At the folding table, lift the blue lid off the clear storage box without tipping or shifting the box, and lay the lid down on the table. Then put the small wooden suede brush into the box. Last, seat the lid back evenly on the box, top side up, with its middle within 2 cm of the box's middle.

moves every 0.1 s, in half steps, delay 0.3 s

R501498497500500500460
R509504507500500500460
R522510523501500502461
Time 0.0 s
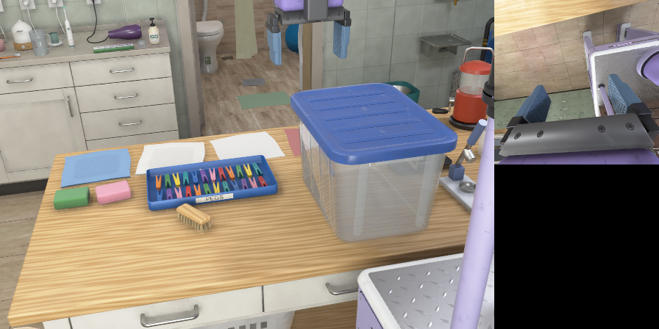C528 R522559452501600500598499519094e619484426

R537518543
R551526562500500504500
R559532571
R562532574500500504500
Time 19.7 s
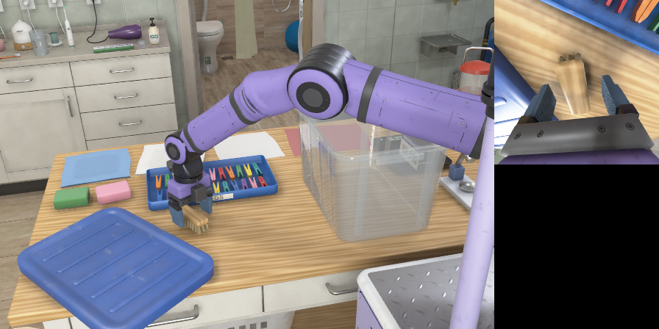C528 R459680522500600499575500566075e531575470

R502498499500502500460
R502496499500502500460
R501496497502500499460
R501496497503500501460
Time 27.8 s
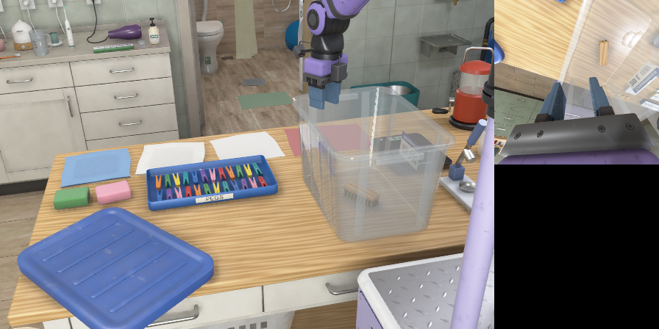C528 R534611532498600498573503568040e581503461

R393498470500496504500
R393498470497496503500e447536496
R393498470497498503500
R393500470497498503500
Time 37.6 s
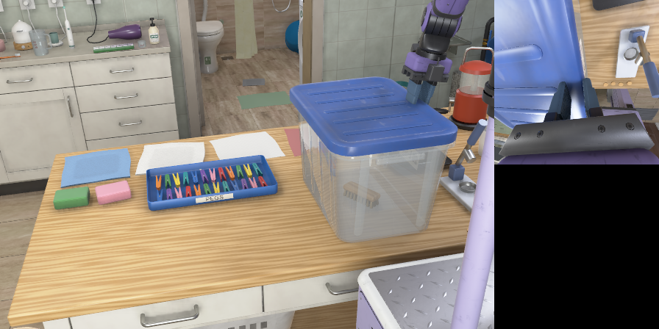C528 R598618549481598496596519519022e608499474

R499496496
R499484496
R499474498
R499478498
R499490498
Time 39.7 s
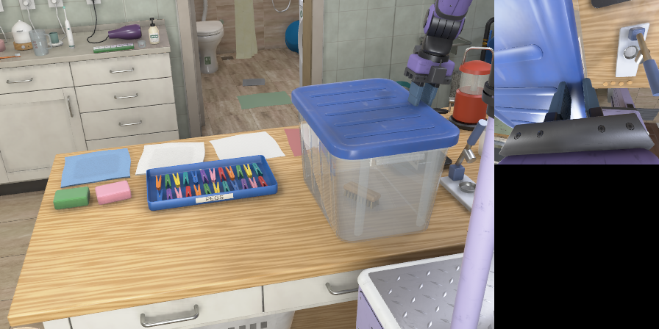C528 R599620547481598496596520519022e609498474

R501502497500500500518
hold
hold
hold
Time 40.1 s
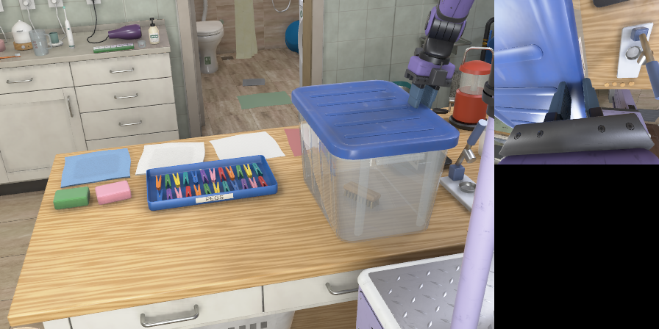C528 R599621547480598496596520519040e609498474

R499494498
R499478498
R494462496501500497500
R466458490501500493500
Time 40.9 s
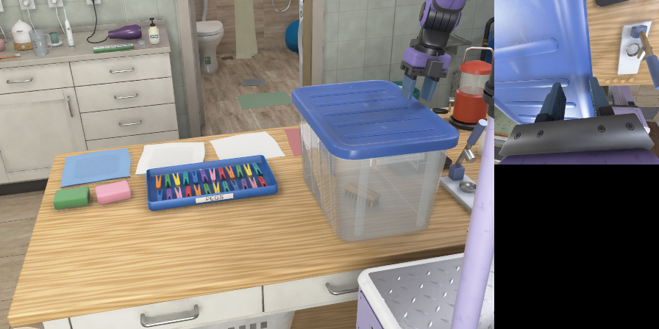C528 R592613546485599497597516519040e606496468

R408504479504500483500
R431522484504500488500
R462538491502500495500
R484538493499500498500
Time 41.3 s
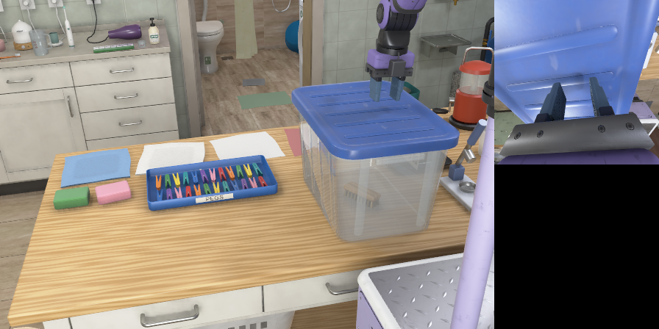C528 R572613542497600499598503519040e594498463

R496528495
R502524499
R502528499
R501522497
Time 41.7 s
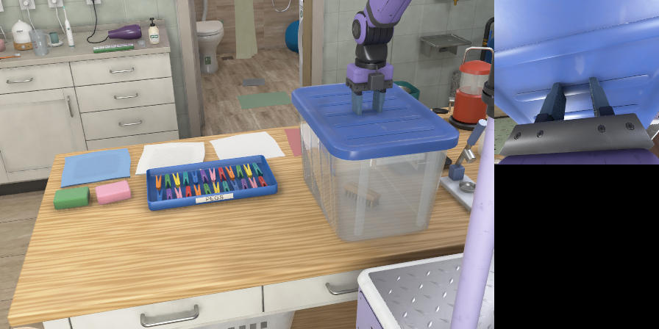C528 R567620541500600500598500519040e588501465

R501516497
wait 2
R501496497
R501472497501500502540
R503434497501500502540
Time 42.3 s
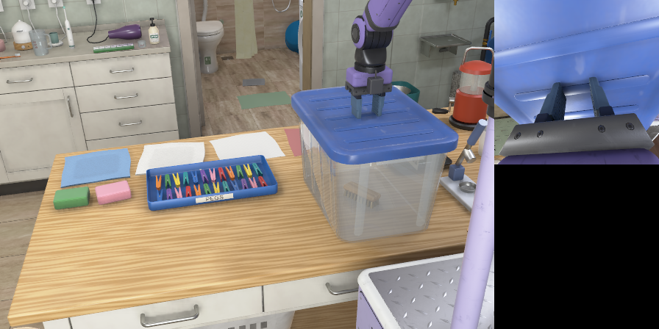C528 R567622541500600500598500519040e588502466

R503404497501500502540
R501394497500500500524e532470455
R499402498
R501420497
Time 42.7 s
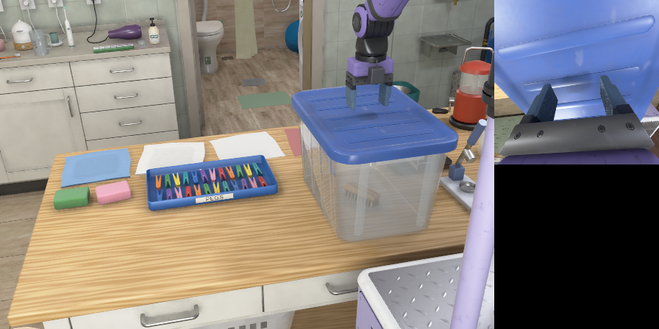C528 R567610541500600500598500519089e593498461

R501444497
R501468497
hold
R502498499
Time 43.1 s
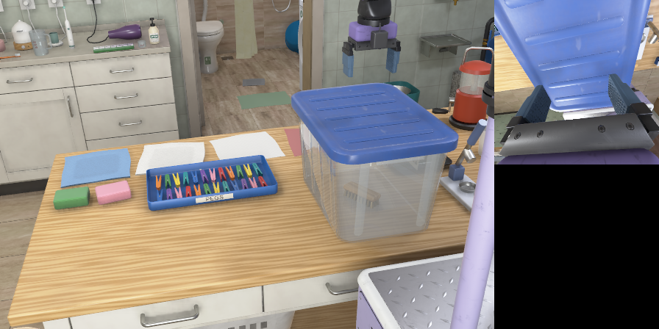C528 R567593541500600500598500519094e598494454

hold
hold
hold
R499500496
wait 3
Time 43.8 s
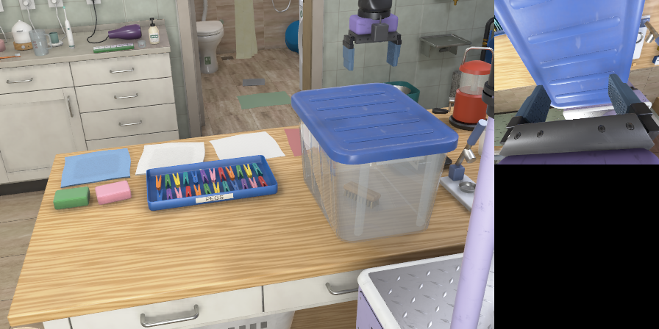C528 R567592541500600500598500518094e598493454

hold
hold
hold
hold
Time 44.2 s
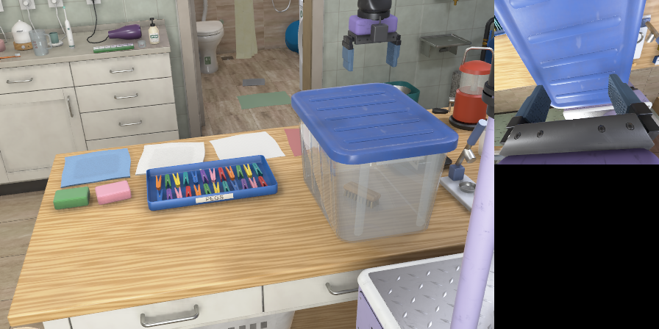C528 R567592541500600500598500519094e598493454

hold
hold
hold
hold
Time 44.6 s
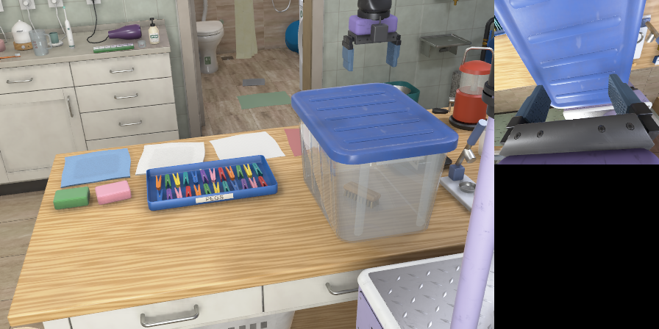C528 R567592541500600500598500519094e598493454

hold
hold
hold
hold
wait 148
done
